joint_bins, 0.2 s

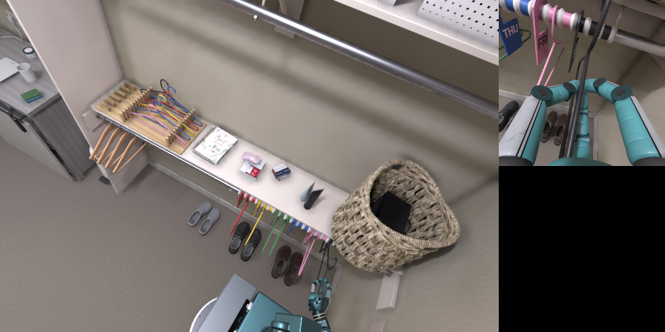R joints -41 3 106 92 -95 39, 218 421 884, -13 97 -21, 96 8 -27, 5, tips 0 -9 152, 10 6 153, -10 6 152. Torso joints 567. Base. Camera -123 -110 2320, -19 52 -83, 84 52 14

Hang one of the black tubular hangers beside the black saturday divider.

112 137 97 129 144 99 5 128 128 128 128 128 128 128 128 128 128 128 128 128
